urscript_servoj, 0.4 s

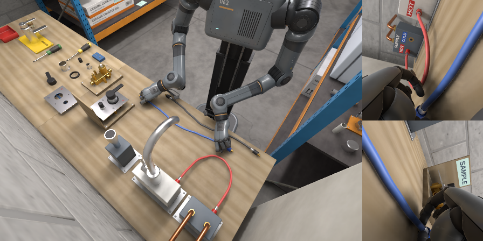R joints -22 26 -29 104 -52 -73 61, 391 -353 866, -2 -61 -79, 90 -35 25, 2, tips 17 31 107, 25 54 109, 6 44 64, -14 43 56. L joints -5 12 -46 91 -57 -77 55, 464 157 870, 14 59 -79, -97 -8 -24, 22, tips 17 -20 108, 26 -72 109, 6 -44 75, -13 -40 66. Torso joints 793. Base. Camera 901 125 1721, -48 -23 -85, -44 90 1
servoj([-0.3755, 0.4526, -0.5077, 1.8145, -0.9031, -1.2740, 1.0682]) # right
rq_move(251) # right
set_thumb([0.017, 0.031, 0.107]) # right
set_index([0.025, 0.054, 0.109]) # right
set_middle([0.006, 0.044, 0.064]) # right
set_ring([-0.014, 0.043, 0.056]) # right
servoj([-0.0806, 0.2050, -0.7950, 1.5844, -0.9935, -1.3442, 0.9642]) # left
rq_move(198) # left
set_thumb([0.017, -0.020, 0.108]) # left
set_index([0.026, -0.072, 0.109]) # left
set_middle([0.006, -0.044, 0.075]) # left
set_ring([-0.013, -0.040, 0.066]) # left
set_torso([0.793])
set_base([0.000, 0.000, 0.0000])

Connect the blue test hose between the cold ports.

servoj([-0.3738, 0.4517, -0.5081, 1.8127, -0.9029, -1.2746, 1.0675]) # right
rq_move(255) # right
set_thumb([0.020, 0.047, 0.100]) # right
set_index([0.024, 0.040, 0.099]) # right
set_ring([-0.013, 0.043, 0.056]) # right
servoj([-0.0796, 0.2049, -0.7945, 1.5749, -0.9933, -1.3380, 0.9720]) # left
rq_move(216) # left
set_thumb([0.017, -0.024, 0.108]) # left
set_index([0.026, -0.065, 0.109]) # left
set_base([0.000, 0.000, -0.0003])
